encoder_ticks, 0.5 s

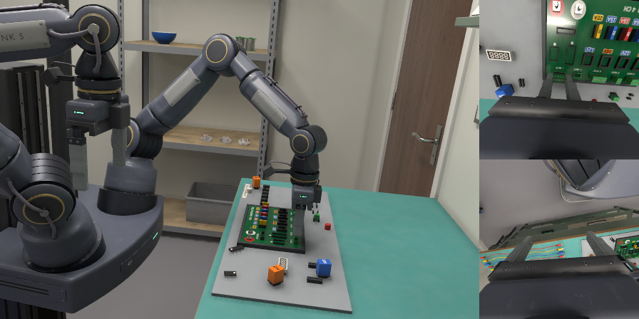R joints -35 -26 -11 115 -23 99 24, 219 -261 282, 0 0 -100, 0 100 0, 110. L joints -16 45 -4 83 -20 58 31, 532 109 57, 0 0 -100, -10 99 0, 24. Torso joints 501. Base. Camera 571 -862 526, -19 93 -30, 97 22 7
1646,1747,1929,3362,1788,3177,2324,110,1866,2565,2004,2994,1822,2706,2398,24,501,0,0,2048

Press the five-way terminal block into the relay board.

1647,1748,1928,3362,1787,3175,2324,110,1884,2589,2016,3001,1804,2676,2409,0,501,0,0,2048
